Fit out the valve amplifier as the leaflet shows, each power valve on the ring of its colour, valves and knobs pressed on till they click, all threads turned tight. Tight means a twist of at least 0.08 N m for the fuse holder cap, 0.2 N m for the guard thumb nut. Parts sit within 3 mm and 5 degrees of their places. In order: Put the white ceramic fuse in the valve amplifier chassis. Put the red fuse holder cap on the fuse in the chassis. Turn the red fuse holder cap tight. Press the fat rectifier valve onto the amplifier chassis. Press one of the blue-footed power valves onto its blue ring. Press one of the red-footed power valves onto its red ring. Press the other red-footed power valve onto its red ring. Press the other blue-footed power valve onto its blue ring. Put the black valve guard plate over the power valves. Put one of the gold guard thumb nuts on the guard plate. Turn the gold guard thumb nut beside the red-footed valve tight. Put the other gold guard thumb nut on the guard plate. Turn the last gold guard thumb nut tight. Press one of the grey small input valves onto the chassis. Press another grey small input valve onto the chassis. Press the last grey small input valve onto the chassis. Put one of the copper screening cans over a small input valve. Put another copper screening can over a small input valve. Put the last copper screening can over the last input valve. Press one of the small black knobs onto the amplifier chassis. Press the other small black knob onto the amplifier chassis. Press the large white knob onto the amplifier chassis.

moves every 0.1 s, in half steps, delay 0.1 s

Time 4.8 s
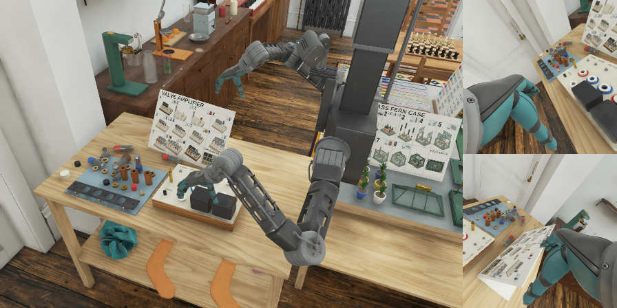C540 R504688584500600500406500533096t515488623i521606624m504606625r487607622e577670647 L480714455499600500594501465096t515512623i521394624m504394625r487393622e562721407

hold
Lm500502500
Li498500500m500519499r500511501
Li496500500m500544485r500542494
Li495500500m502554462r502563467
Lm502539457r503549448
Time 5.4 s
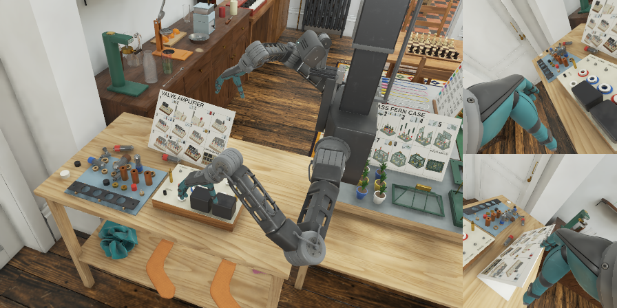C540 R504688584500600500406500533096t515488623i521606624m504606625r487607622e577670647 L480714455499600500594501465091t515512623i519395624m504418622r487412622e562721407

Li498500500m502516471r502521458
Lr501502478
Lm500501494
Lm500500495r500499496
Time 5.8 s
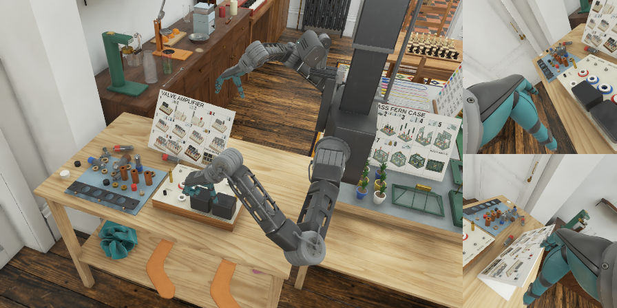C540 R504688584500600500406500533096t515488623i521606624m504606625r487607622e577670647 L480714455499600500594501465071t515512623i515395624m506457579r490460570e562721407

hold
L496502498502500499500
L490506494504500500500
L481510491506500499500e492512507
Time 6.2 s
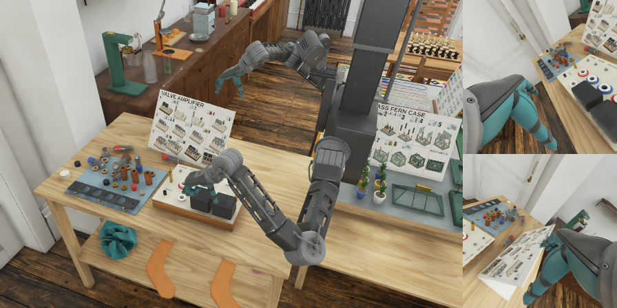C540 R504688584500600500406500533096t515488623i521606624m504606625r487607622e577670647 L479714455500600501594501465072t515512623i515394624m506457574r490459566e562721407

L474516487509500499500e488520512
L469520486511500498500e488526514
L462526487512500497500e485530518
L454532490515502498500e478530522
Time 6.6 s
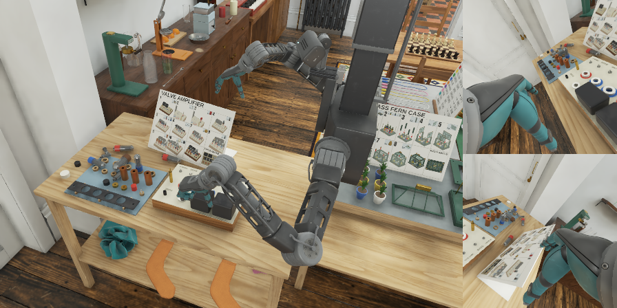C540 R504688584500600500406500533096t515488623i521606624m504606625r487607622e577670647 L474717453501600507594502465072t515512623i515394624m506457574r490459566e560724409

L448540494515502498500e476532526
L443546499515504498500e470532532
L438548509515506498500e464530537
L433552521515508498500e458530543
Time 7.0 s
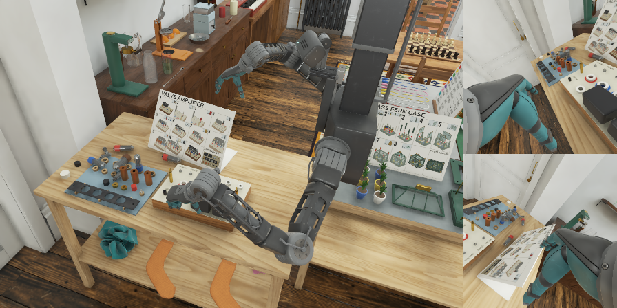C540 R504688584500600500406499533096t515488623i521606624m504606625r487607622e577670647 L464724451503598518593504464072t515512623i515394624m506457574r490459566e555730415

L430554535515510498500e454526548
L428554547513512499500e450520553
L428552559510514501500e446514558
L429548572508514502500e443508561
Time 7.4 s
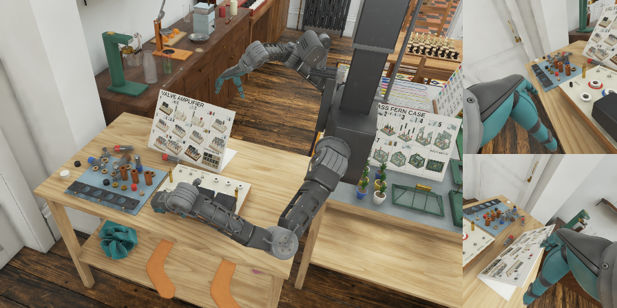C540 R504688584500600500406500533096t515488623i521606624m504606625r487607622e577670647 L450735458506596528590506457072t515512623i515394624m506457574r490459566e545735425

L431542583504516502500e442496562
L435532590502518503500e441486565
L437522593499518505500e442478567
L442514595495518508500e445472565
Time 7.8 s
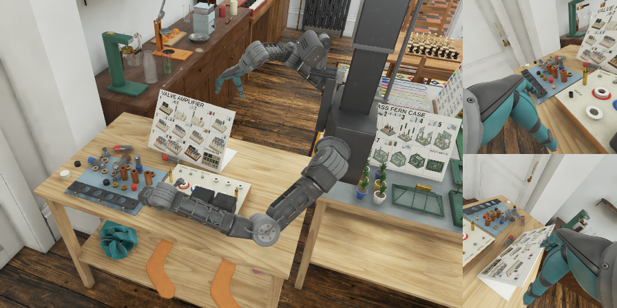C540 R504688584500600500406499533096t515488623i521606624m504606625r487607622e577670647 L435744475509595531584509447072t515512623i515394624m506457574r490459566e532735438

L447506592492518510500e450466564
L453498586489518509500e458460562
L458488578487516510500e461456560
L462482569487514513500e466454553
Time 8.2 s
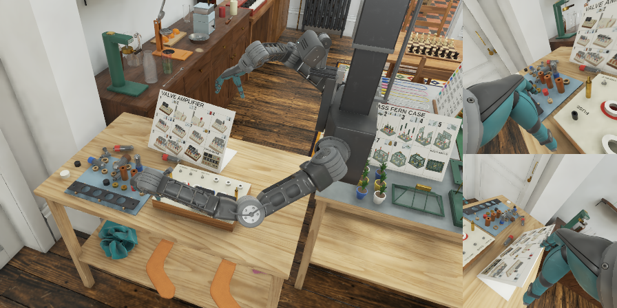C540 R504688584500600500406499533096t515488623i521606624m504606625r487607622e577670647 L424746494508597525576510436072t515512623i515394624m506457574r490459566e521727452

L467478559487512513500e472454547
L473478549486510511500e477458544
L477476539487510510500e481460539
L480476533489508509500e486460531
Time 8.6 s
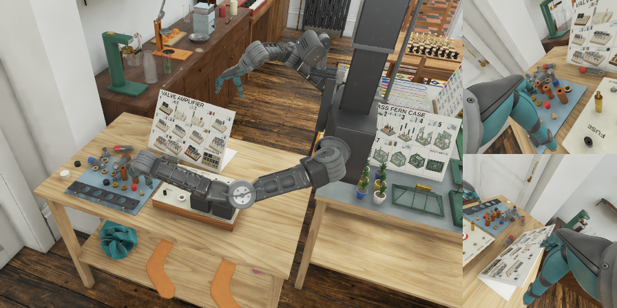C540 R504688584500600500406499533096t515488623i521606624m504606625r487607622e577670647 L416741506502599514569509428072t515512623i515394624m506457574r490459566e515717463

L484476524489506509500
L487480517491504508500
L492488510494502506500
L496494505
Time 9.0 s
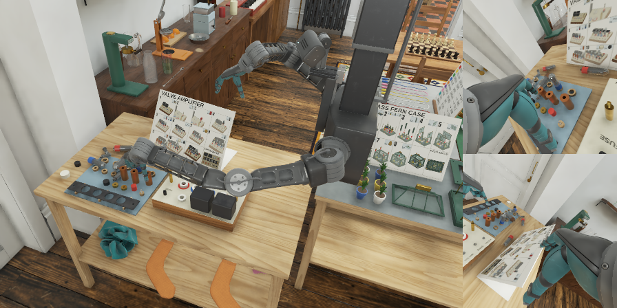C540 R504688584500600500406499533096t515488623i521606624m504606625r487607622e577670647 L412737511497600506565507424072t515512623i515394624m506457574r490459566e512710469

L499498503
hold
hold
hold
L499510498500502500500t500494502i500506502
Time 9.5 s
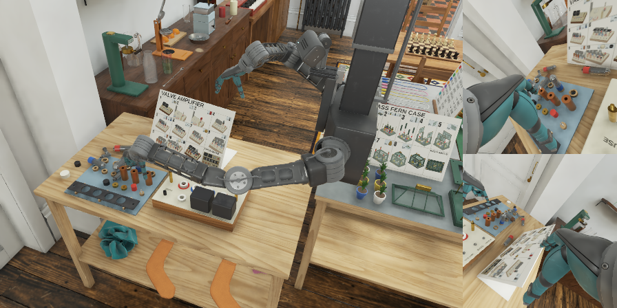C540 R504688584500600500406499533096t515488623i521606624m504606625r487607622e577670647 L412736512495600505565507424072t515512623i515394624m506457574r490459566e512710470

L499520498t500488502i500511502
L499538498t500489501i500512501
L500552500t500489500i500511500
L502566499t500491499i500510499
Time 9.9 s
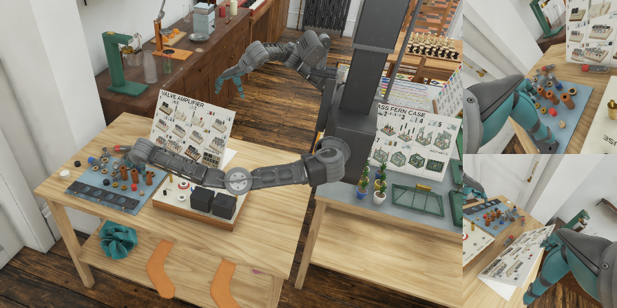C540 R504688584500600500406499533096t515488623i521606624m504606625r487607622e577670647 L412740512495600505564507423055t515501625i515406626m506457574r490459566e512711470

L502574499t500490500i500511500
L502572499t500489500i500512500
L500560500t500489500i500512500
L500542500t500490500i500512500
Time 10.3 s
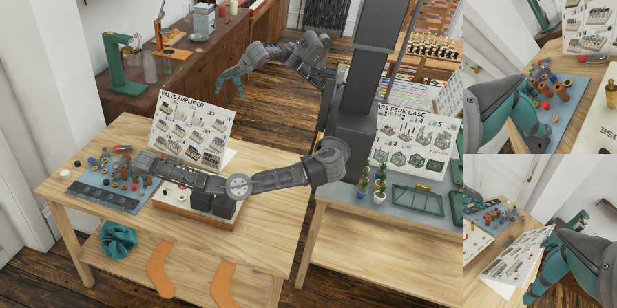C540 R504688584500600500406500533096t515488623i521606624m504606625r487607622e577670647 L412754512496600506564507423036t515489625i515420626m506457574r490459566e514718470

L500528500t500491500i500512500
L500514500t500491500i500505500
Lt500490500i500505500
Lt500490497i501513496m500500499r500500499
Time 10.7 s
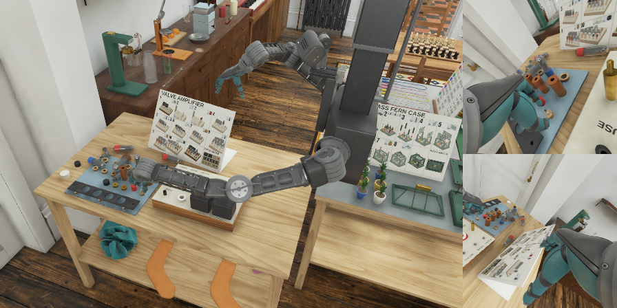C540 R504688584500600500406500533096t515488623i521606624m504606625r487607622e577670647 L412761512496600506564507423017t515477625i516433626m506457574r490459566e514720470

Lt500497500i500503500m500500501r500500501
Lt501488497i502511497m500500499r500500499
Lt500501501i499495502m500500501r500500501
L498500501i499495501
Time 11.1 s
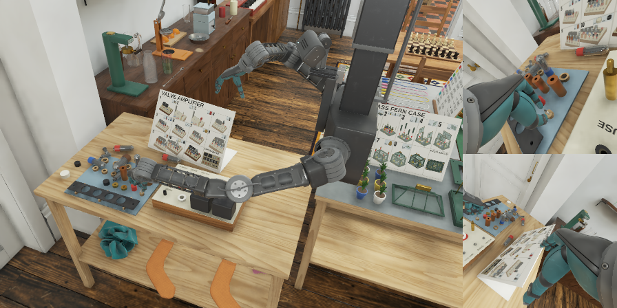C540 R504688584500600500406500533096t515488623i521606624m504606625r487607622e577670647 L412761512495600506564507423003t515467624i516441624m506457574r490459566e514721470

L498504504
L495512508
L493522509499502498500
L493526509
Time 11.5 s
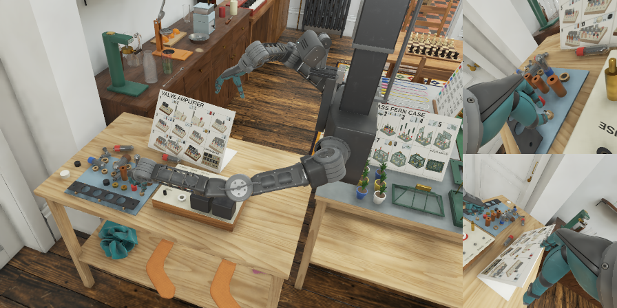C540 R504688584500600500406499533096t515488623i521606624m504606625r487607622e577670647 L411762512495600506564507423008t515470624i516437625m506457575r490459566e514720472

L495524508
L497518502
hold
hold
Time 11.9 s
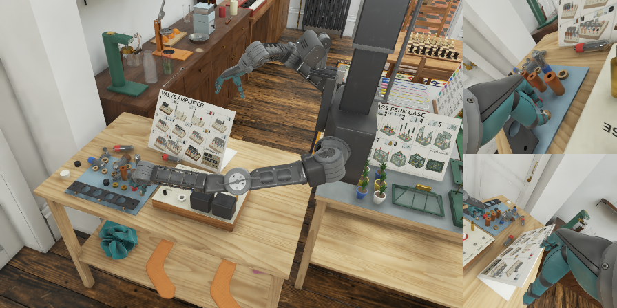C540 R504688584500600500406499533096t515488623i521606624m504606625r487607622e577670647 L410767514496600505563506423008t515470624i516437625m506457575r490459566e513717477

L500500500
hold
Lt500495500i500504500
hold
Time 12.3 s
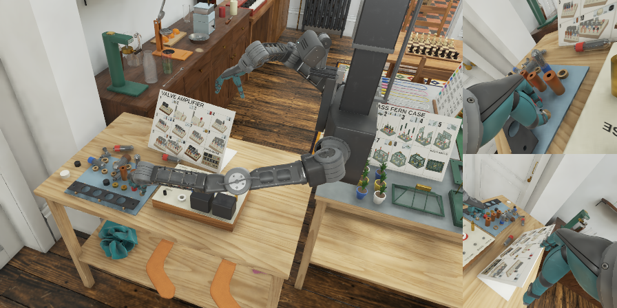C540 R504688584500600500406499533096t515488623i521606624m504606625r487607622e577670647 L410767514496600505563506423008t515470624i516437625m506457575r490459566e513718477

Lt499495500i500505500
Lt500496500i501505500
Lt500496500i501505500
Lt500496500i500505500
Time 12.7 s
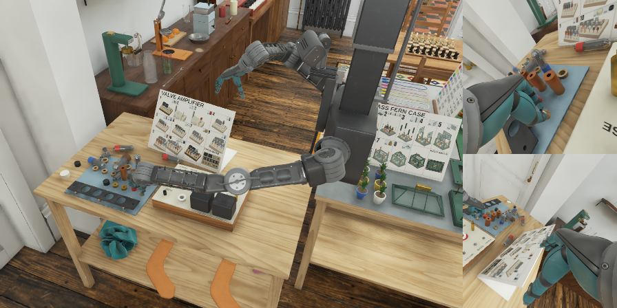C540 R504688584500600500406500533096t515488623i521606624m504606625r487607622e577670647 L410767514496600505563506423000t515464624i516442626m506457575r490459566e513718477

Lt500499500i500501500
Lt501495498i501505498m500500499r500500499
Lt501491496i502509496m500500497r500500497
Lt501489496i502511496
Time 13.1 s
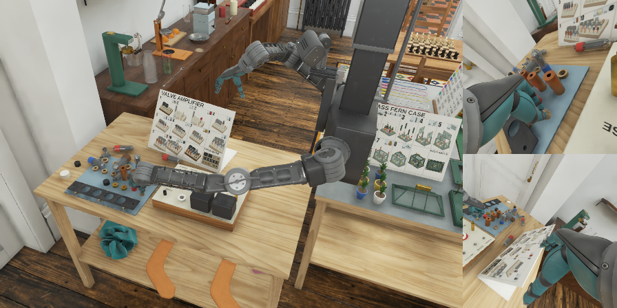C540 R504688584500600500406499533096t515488623i521606624m504606625r487607622e577670647 L410767514496600505563506423000t515463625i516444626m506457574r490459566e513718477

Lm500500497r500500497
Lt501492498i501508497m500500497r500500497
Lt501495499i500505498m500500497r500500497
Lt501496499i500504499m500500497r500500497
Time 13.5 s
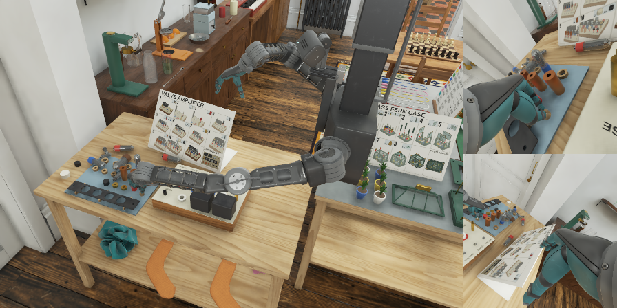C540 R504688584500600500406500533096t515488623i521606624m504606625r487607622e577670647 L410767514496600505563506423000t514461624i517446625m506457570r490459562e513718477

Lm500500497r500499498
Lm500499498
L500494500
L500484500
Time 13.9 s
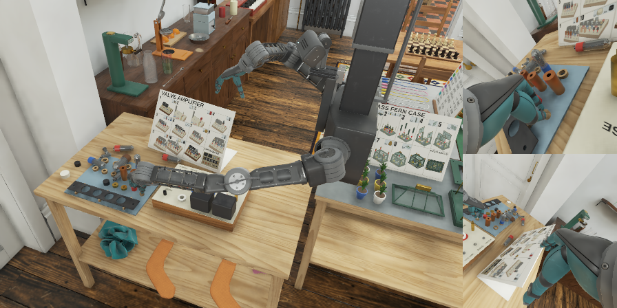C540 R504688584500600500406500533096t515488623i521606624m504606625r487607622e577670647 L410767514496600505563506423000t514462624i516445626m506456567r490459559e513718477

L505472497500504500500
L513462495500508500500
L524456490500514500500
L537452485501520502500e508514442
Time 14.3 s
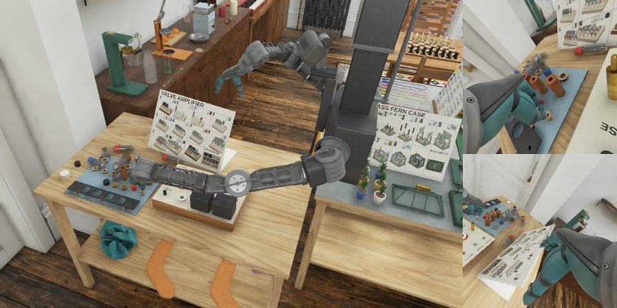C540 R504688584500600500406499533096t515488623i521606624m504606625r487607622e577670647 L411762513496600505561506421000t514462624i516445626m506456567r490458559e513718474

L549452480500526500500t502495498i501505498
L558454477500532500500t502494498i501506498
L564454478502534499500t502493498i501507498m500500499r500499499
L566456477502534499500t502491497i501508497m500500498r500499498
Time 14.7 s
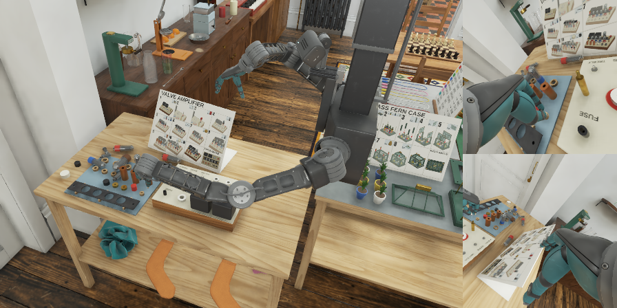C540 R504688583500600500406500533096t515488623i521606624m504606625r487607622e577670647 L421752509496600505546506412000t515462624i516445625m506456567r490458559e516721462

L561464478501532497500t502490497i502509496m500500497r500499498
L553478480501530497500t502489497i502510496r500499498
L540492486502524499500
L529508490502518499500
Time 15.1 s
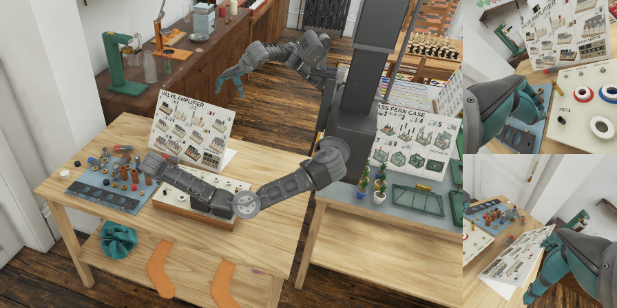C540 R504688583500600500406500533096t515488623i521606624m504606625r487607622e577670647 L434745505498600506525506403000t515461624i517446625m506455564r490457557e519723453

L518516494t502492497i501508497m500500499
L508520498t501496498i500505498
Lt501497499i500504499m500500501r500501501
Lm500500502r500501502
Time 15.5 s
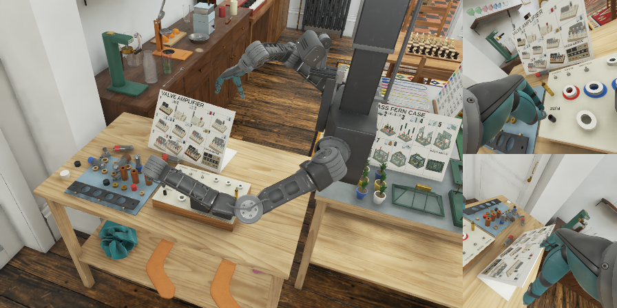C540 R504688584500600500406500533096t515488623i521606624m504606625r487607622e577670647 L438748503498600507517507402000t515462624i517445625m506455563r490457556e521725450

Lm500500503r500501502
Lr500501502
L500502500
L500506500499502498500
L500510500
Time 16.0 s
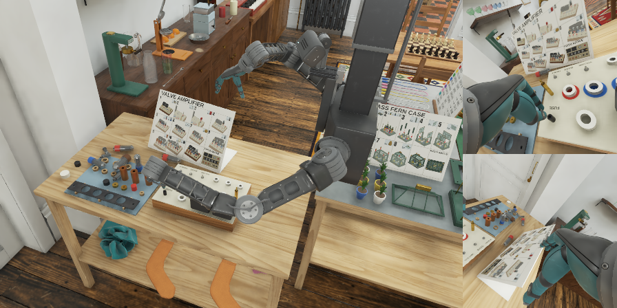C540 R504688584500600500406500533096t515488623i521606624m504606625r487607622e577670647 L438748503498600507517507402000t515462624i516445626m506455566r490458559e521726450

L500510500
L500510500
L500508500
L500506500
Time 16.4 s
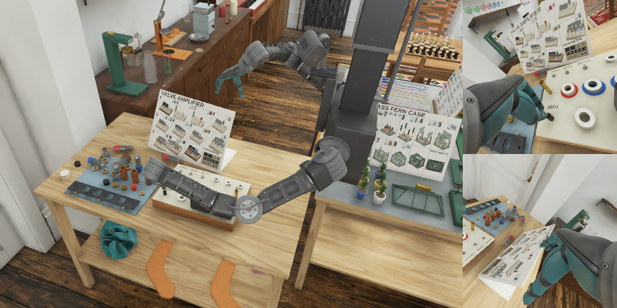C540 R504688584500600500406499533096t515488623i521606624m504606625r487607622e577670647 L438750503499600506516507402000t515462624i516445626m506455566r490458559e521726451

L500504500
L500504500
L500504500
L500506500
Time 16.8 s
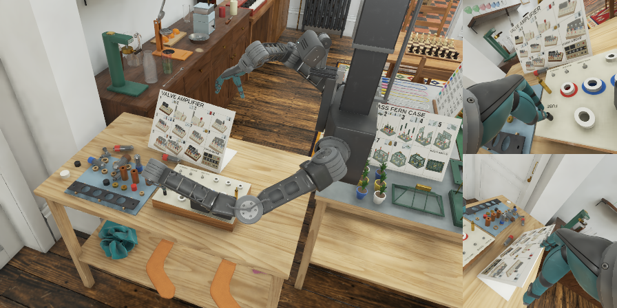C540 R504688584500600500406499533096t515488623i521606624m504606625r487607622e577670647 L438751503499600506517507402000t515462624i516445626m506455566r490458559e521726451

L500508500
L500510500
L500510500
L500510500
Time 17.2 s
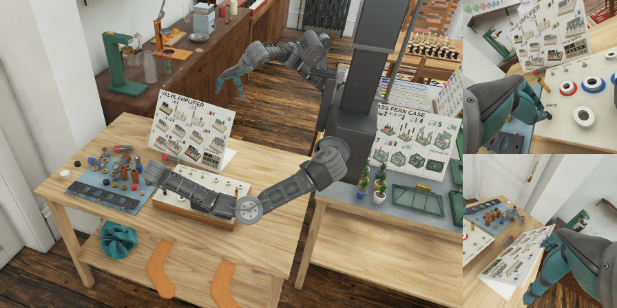C540 R504688584500600500406500533096t515488623i521606624m504606625r487607622e577670647 L438753503499600506517507402000t515462624i516445626m506455566r490458559e522727451

L500510500
L500510500
L500510500
L500510500
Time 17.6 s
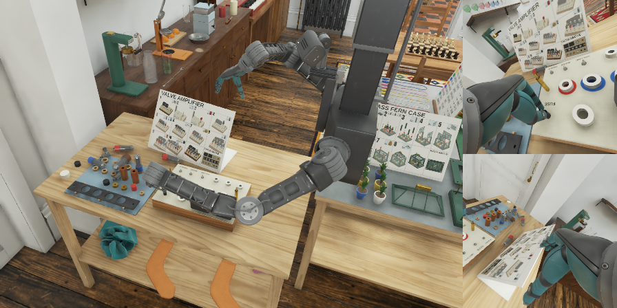C540 R504688584500600500406500533096t515488623i521606624m504606625r487607622e577670647 L438755503499600506517507402000t515462624i516445626m506455566r490458559e522728451

L500510500
L500500500
Lt501494498i501505498
hold
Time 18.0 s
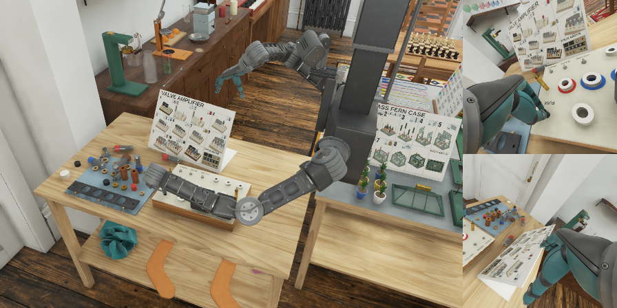C540 R504688584500600500406499533096t515488623i521606624m504606625r487607622e577670647 L438756503499600507517507402000t515462624i516445626m506455566r490458559e522728451

Li501506498
Lr500499499
hold
Lm500500499
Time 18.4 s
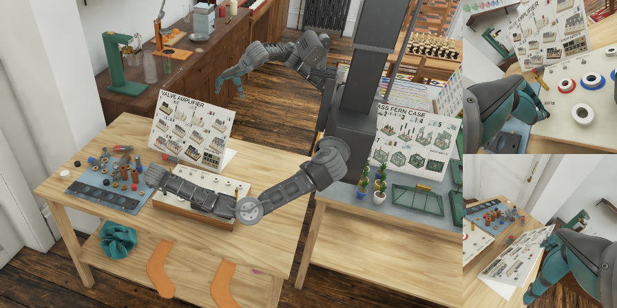C540 R504688584500600500406500533096t515488623i521606624m504606625r487607622e577670647 L438756503499600506517507402000t515462624i516445625m506455566r490458559e522728451

Lt500497499i500503499
Lt500501500i500499500m500500501r500501501
Lt500502500i500497500m500500501
Lt500504500i499495500
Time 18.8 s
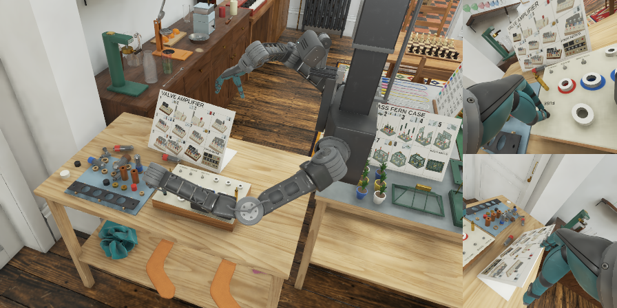C540 R504688584500600500406499533096t515488623i521606624m504606625r487607622e577670647 L438756503499600506517507402000t515463624i516445625m506455566r490458558e522728451

hold
hold
Li500498500m500500502r500501503
Lt500501500m500499503r500501505
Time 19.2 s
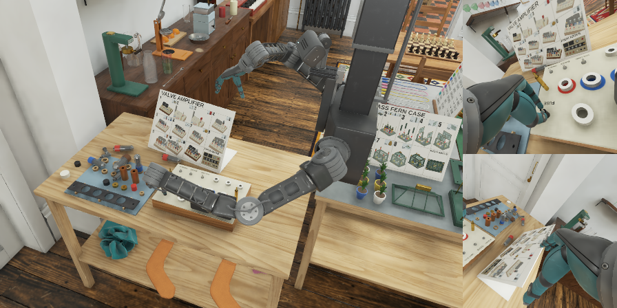C540 R504688584500600500406500533096t515488623i521606624m504606625r487607622e577670647 L438756503499600506517506402004t515467624i516441625m506455567r490459559e522728451

Lm500500502r500501505
Lm500500502
Lm500500502r500500502
Lm500500502
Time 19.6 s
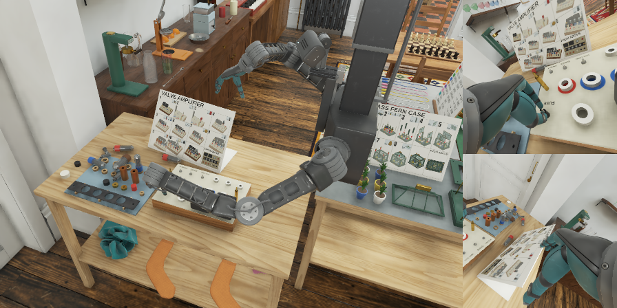C540 R504688584500600500406499533096t515488623i521606624m504606625r487607622e577670647 L438756503499600506517507402005t515467624i516439625m507455570r490460565e522728451

Lm500500502r500500501
L500496500
L500490500m500500501
L499480498m500501501
L499470498
L498462501m500501501
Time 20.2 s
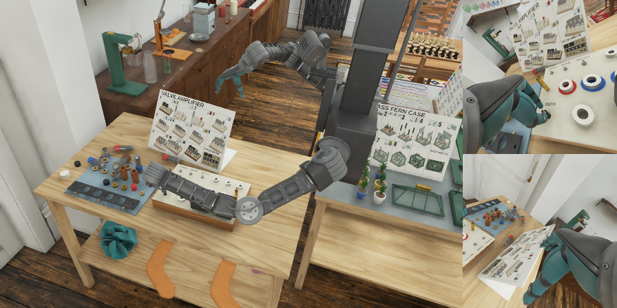C540 R504688584500600500406500533096t515488623i521606624m504606625r487607622e577670647 L438754503499600507517507402005t515467624i516439625m507455573r490460566e522727451

L498458501m500501501
L500462500
L500470500
L500482500
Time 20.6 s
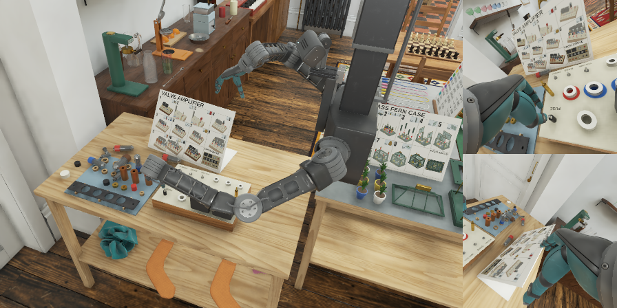C540 R504688584500600500406499533096t515488623i521606624m504606625r487607622e577670647 L438746503499600506517507402004t515467624i516439625m507457574r490460566e520724451

hold
hold
hold
R500498500 L500498500
R500492500e500492500 L500492500e499490498
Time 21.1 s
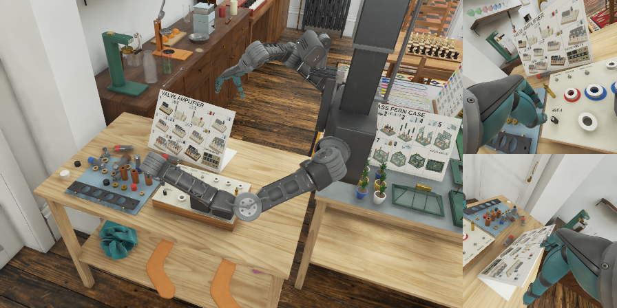C540 R504688584500600500406500533096t515488623i521606624m504606625r487607622e577670647 L438743503499600506517506402004t515467624i516439625m507457574r490460566e520723452

R500484500e500484500 L500484500e500482500
R500476500e500476500 L500476500e500474500
R500470500e500470500 L500470500e500468500
R500462500e500462500 L500462500e500460500
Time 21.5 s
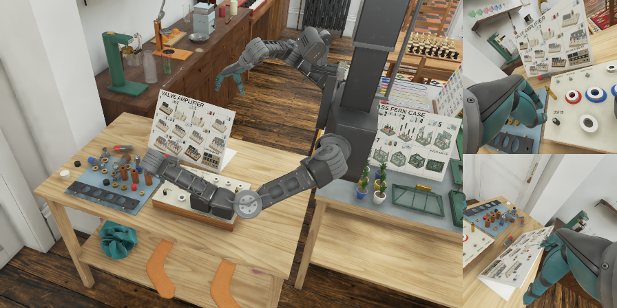C540 R504684584500600500406499533096t515488623i521606624m504606625r487607622e577667647 L438739503499600506516506402004t515467624i516439625m507457574r490460566e520720452

R500456500e500454500 L500454500e500454500
R500450500e502450499 L500448500e498452501
R500444500e501450497 L500442500e497450502
R500448500e499454498 L500448500e498452501
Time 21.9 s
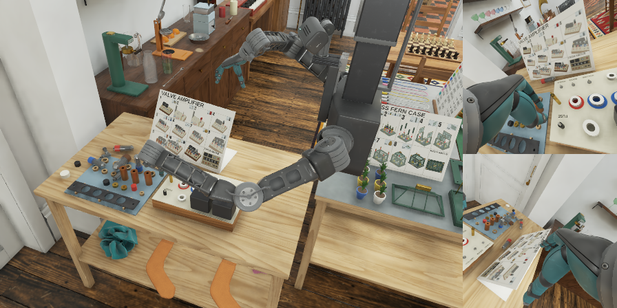C540 R504674584500600500406500533096t515488623i521606624m504606625r487607622e577658647 L438729503499600506517506402004t515467624i516439625m507457574r490460566e520711452

R500452500e499454498 L500454500e500454500
R500456500e500456500 L500458500e500456500
R500456500e500456500 L500456500e500456500
R500456500e500456500 L500456500e500456500
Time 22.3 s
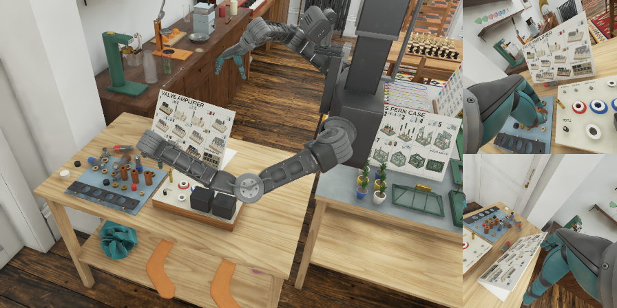C540 R504664584500600500406500533096t515488623i521606624m504606625r487607622e577648646 L438719503499600506517507402004t515467624i516439625m507457574r490460566e520701452

R500454500e500454500 L500456500e500456500
R500454500e500454500 L500454500e500454500
R500456500e500454500 L500456500e500456500
R500456500e500456500 L500456500e500456500
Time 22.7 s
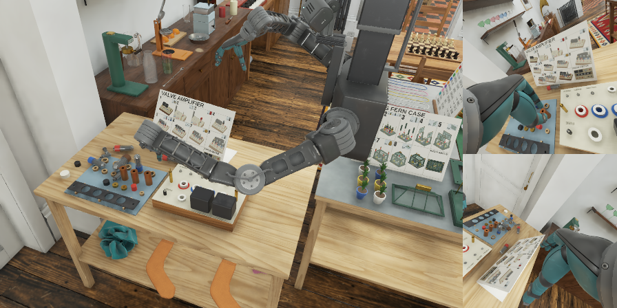C540 R504654584500600500406500533096t515488623i521606624m504606625r487607622e577638646 L438710503499600506517507402004t515467624i516439625m507457574r490460566e520692452

R500458500e500456500 L500458500e500456500
R500456500e500456500 L500456500e500454500
R500456500e500456500 L500456500e500456500
R500454500e500456500 L500454500e500456500
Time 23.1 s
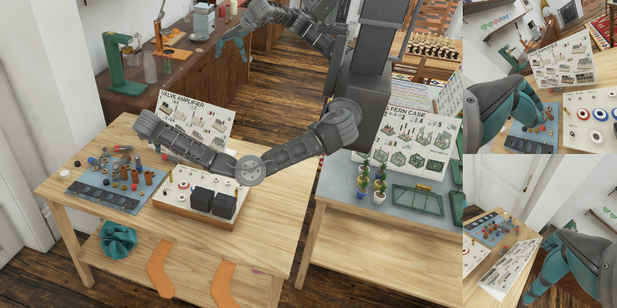C540 R504645583500600500406499533096t515488623i521606624m504606625r487607622e577629646 L438700503499600506517506402004t515467624i516439625m507457574r490460566e520682452

R500458500e500456500 L500458500e500456500
R500456500e500456500 L500456500e500456500
R498458501e500458500 L500458500e500458500
R500456500e500458500 L500456500e500458500
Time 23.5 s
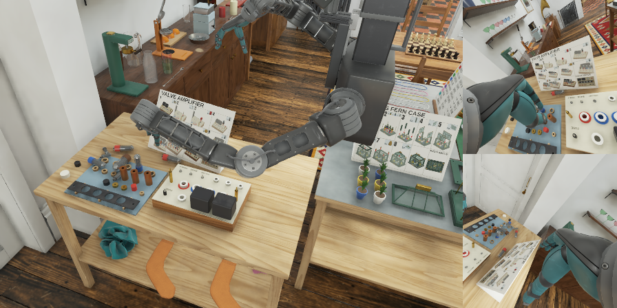C540 R504636584500600500406500533096t515488623i521606624m504606625r487607622e577620646 L438691503499600506517506402004t515467624i516439625m507457574r490460566e520673452

R500458500e500458500 L500460500e500458500
R500458500e500456500 L500458500e500458500
R500460500e500458500 L500458500e500458500
R500458500e500458500 L500458500e500458500
